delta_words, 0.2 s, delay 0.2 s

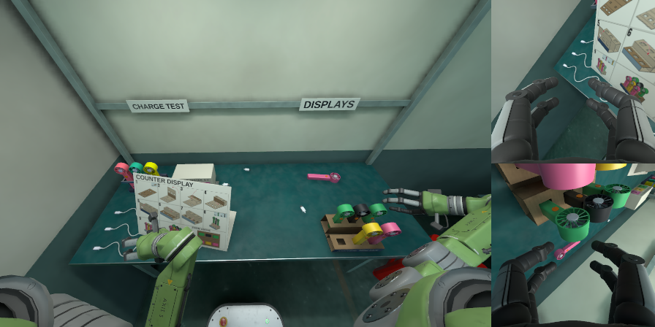R 579 570 362, -56 65 52, -74 -67 4, 56, tips 18 -36 146, 18 36 146, -18 36 147, -18 -36 146. L -345 561 202, -77 58 26, 60 53 60, 45, tips 18 30 147, 18 -31 147, -18 -31 147, -18 31 147. Base. Camera 771, 0 70 71, 100 0 0

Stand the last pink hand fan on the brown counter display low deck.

R left 1 up 1 away 2 ccw 1 tipright 1 open 1t500500500i500500500m500500500r500500500 L right 0 tipaway 0t500500500i500500500m500500500r500500500 B500500500
